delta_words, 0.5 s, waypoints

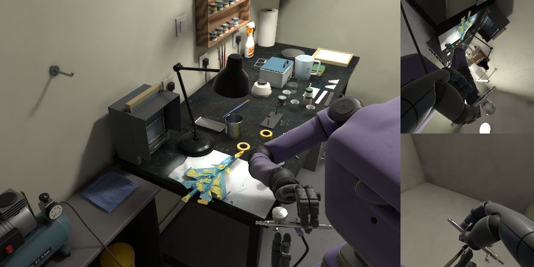R 204 538 441, -3 17 -98, -3 -98 -17, 4, tips 17 32 105, 26 51 106, 7 51 106. L 155 573 417, 6 -85 52, -11 -52 -84, 30, tips 17 -18 105, 26 -63 107, 7 -63 107. Camera 891, -1 58 82, 100 2 0

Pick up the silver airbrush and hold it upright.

R right 0 tipaway 0 close 4t505536478i500474484m500485493 L right 6 up 24 away 18 ccw 1 tipright 2 open 1t500501500i500500500m500500500
